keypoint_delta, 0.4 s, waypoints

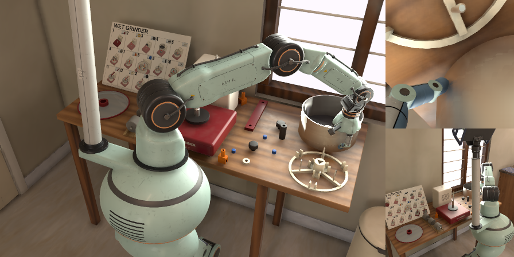R 534 942 1121, -1 100 10, -11 -10 99, 0, tips 0 -9 146, 4 4 146, -5 3 146. Base. Camera 979, -1 61 79, 100 2 0

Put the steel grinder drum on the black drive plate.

R483394493503508480488486568t500533475i465479461m534480464 B500500500
